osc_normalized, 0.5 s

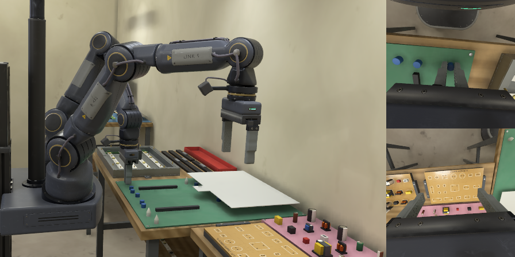R 387 -619 258, 0 0 -100, 0 100 0, 110. L 284 32 16, 0 0 -100, 1 100 0, 14. Base. Camera -70 -1522 465, 35 92 -15, 94 -35 6

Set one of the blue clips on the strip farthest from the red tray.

[0.000, 0.000, 0.000, 0.000, 0.000, 0.000, -1.00, 0.000, 0.008, 0.180, 0.000, 0.000, 0.000, 1.00, 0.000, 0.000, 0.000]
